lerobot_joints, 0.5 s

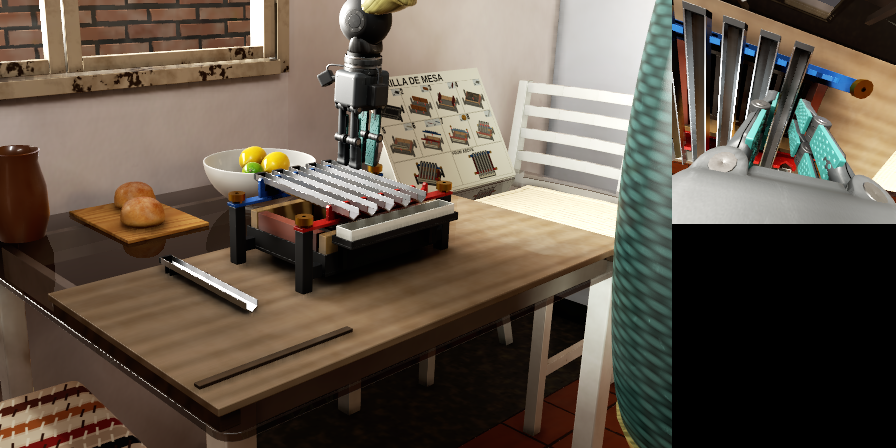R joints 135 20 8 93 -29 -43 20, 812 -340 201, 5 -1 -100, -12 -99 0, 26. Torso joints 626. Base. Camera -75 756 515, 62 -73 -30, -76 -65 2
{"j1.pos": 135.4, "j2.pos": 20.0, "j3.pos": 7.6, "j4.pos": 93.5, "j5.pos": -29.5, "j6.pos": -42.6, "j7.pos": 19.7, "grip.pos": 23, "t1.pos": 625.8, "forward.pos": 0.0, "left.pos": 0.0, "turn_left.pos": 0.0}

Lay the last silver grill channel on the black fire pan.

{"j1.pos": 134.6, "j2.pos": 13.7, "j3.pos": 10.8, "j4.pos": 92.9, "j5.pos": -26.0, "j6.pos": -43.5, "j7.pos": 23.7, "grip.pos": 23, "t1.pos": 625.8, "forward.pos": 0.0, "left.pos": 0.0, "turn_left.pos": 0.0}
